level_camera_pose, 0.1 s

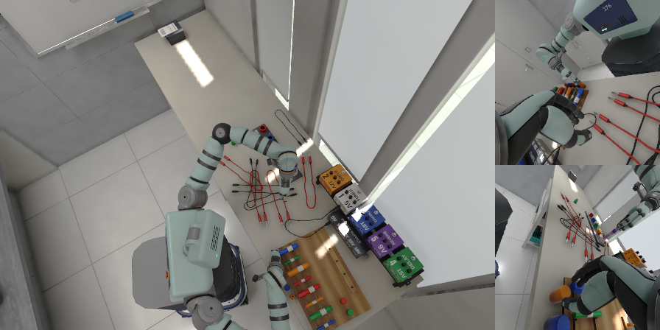R -4 1445 216, 0 100 0, 13 0 99, 29, tips 13 18 105, 18 60 105, 3 60 105. L 46 1347 485, 0 100 0, 7 0 100, 21, tips 13 -23 104, 18 -56 105, 3 -56 105. Base. Camera 1509, -8 90 42, 100 8 0
R499861304500600500513500599029t500500500i500500500m500500500 L511837371500600500507500600021t500500500i500500500m500500500 B500500500

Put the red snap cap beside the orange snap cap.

R509856298500600500513500599035t500497500i500503500m500503501 Li500499500
